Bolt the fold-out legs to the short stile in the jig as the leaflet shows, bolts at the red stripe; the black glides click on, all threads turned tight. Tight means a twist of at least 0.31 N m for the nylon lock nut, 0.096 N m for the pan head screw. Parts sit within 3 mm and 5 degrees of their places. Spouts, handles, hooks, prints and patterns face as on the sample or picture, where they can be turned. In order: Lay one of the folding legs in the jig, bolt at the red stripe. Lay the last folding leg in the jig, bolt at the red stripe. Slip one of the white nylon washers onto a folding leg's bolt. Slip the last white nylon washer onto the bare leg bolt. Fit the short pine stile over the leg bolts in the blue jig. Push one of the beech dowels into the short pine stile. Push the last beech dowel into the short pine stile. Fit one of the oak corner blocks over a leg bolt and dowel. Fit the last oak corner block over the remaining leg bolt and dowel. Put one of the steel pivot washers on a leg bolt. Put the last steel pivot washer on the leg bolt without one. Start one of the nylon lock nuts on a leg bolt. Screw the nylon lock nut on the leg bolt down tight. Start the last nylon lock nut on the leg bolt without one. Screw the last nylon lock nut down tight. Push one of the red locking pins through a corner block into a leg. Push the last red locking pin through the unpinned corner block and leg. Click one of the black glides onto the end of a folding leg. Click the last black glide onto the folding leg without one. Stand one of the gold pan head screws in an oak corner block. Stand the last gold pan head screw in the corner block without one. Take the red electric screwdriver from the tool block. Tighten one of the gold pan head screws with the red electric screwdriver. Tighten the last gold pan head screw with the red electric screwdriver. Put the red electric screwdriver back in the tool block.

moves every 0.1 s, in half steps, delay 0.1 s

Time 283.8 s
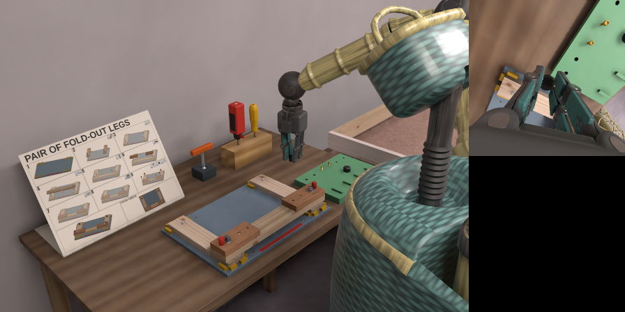C528 R534690613501600500586500448021e631576574

R404504470
R429512478
R456518486
R481512494
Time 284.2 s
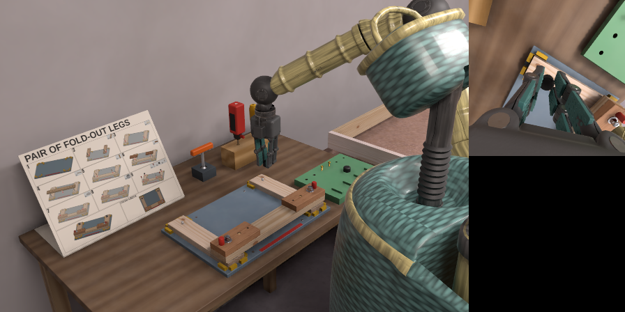C528 R516692607500600500586500448021e617577575

hold
R500500498
hold
hold
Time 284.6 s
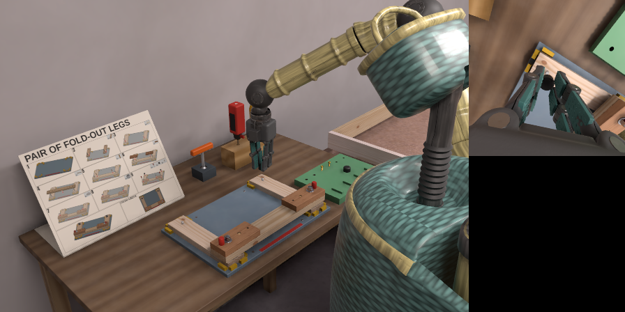C528 R514693607500600500586500448021e616578575

R500504500
R502508500
R502512500
R500512500
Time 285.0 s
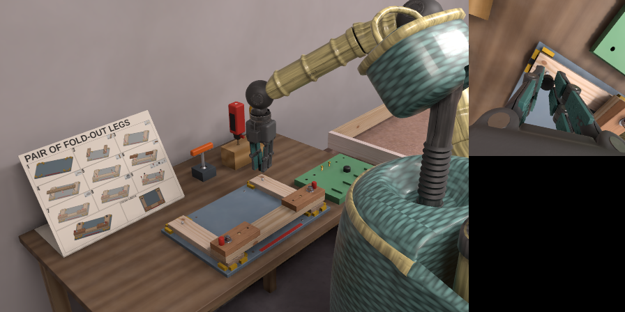C528 R514694607500600500586500448021e616578575

R500512500
R500510500
R500510500
R500510500
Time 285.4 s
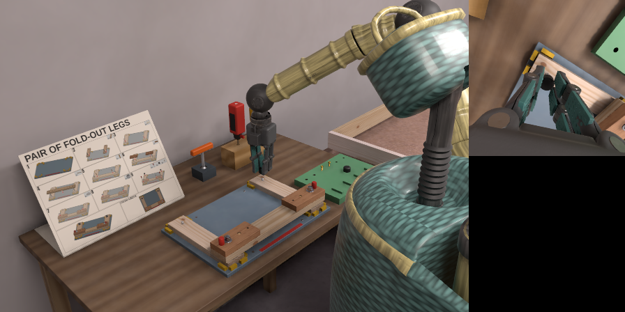C528 R515697607500600500586500448021e616579576

R500512500500500502500
R500510500
R502510500
R500510500
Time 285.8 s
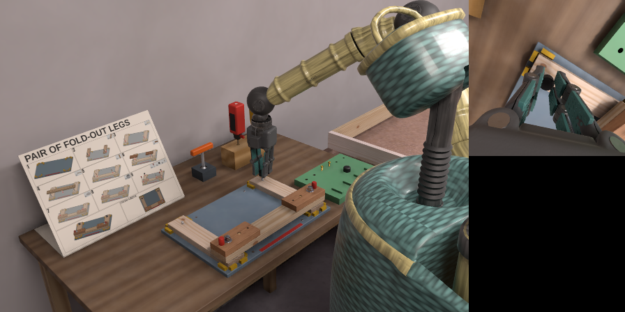C528 R515699607499600500586501448021e616580577

R500512500
R500510500
R500510500
R500510500
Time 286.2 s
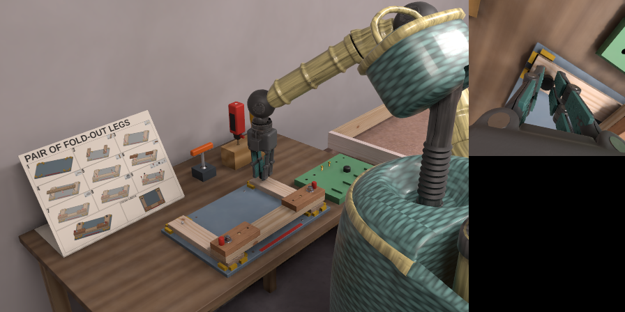C528 R515702607499600500586501448021e615581577

R500512500
R500512500
R500510500
R500512500
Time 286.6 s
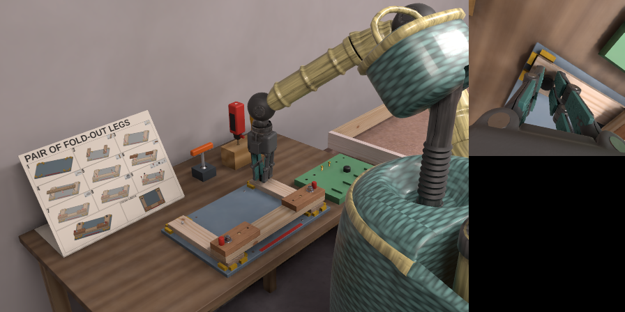C528 R515704607499600500586501448021e614582578

R500516500
R500520500
R500522500
hold
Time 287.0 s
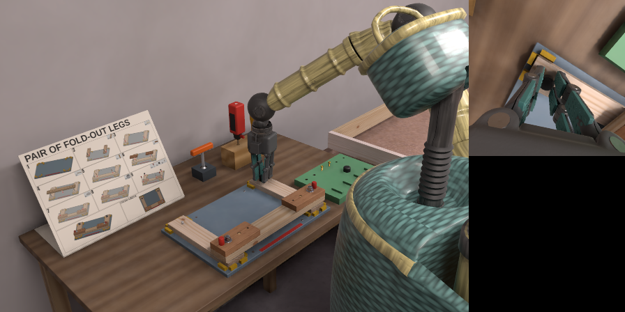C528 R515704607499600500586501448021e614582578

hold
R500510500
R500502500500500500513
hold
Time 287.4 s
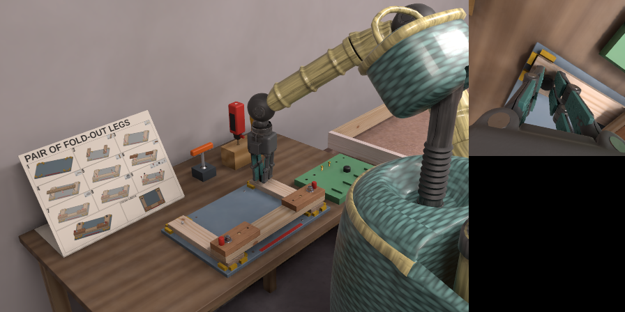C528 R515704607499600500586501448025e614582578

hold
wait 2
R500498500
hold
hold
